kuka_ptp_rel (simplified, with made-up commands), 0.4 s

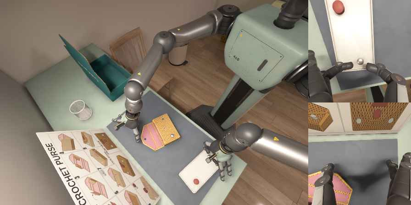R joints 90 9 -96 50 -69 -9 -158, 753 -85 57, 34 1 -94, 30 -95 10, 126, tips 0 -75 145, 23 102 130, 0 74 147, -23 102 130. L joints 105 52 -116 129 -70 -11 -106, 447 239 37, 18 -1 -98, 0 -100 1, 27, tips 0 23 129, 23 -102 129, 0 -22 130, -23 -102 129. Torso joints 738. Base. Camera 715 236 801, -20 -47 -86, -87 48 -6

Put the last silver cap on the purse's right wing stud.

L: PTP_REL {A1 -0.41, A2 0.22, A3 -0.11, A4 -0.11, A5 0.33, A6 -0.46, A7 0.07}
L: GRIP(27.1)
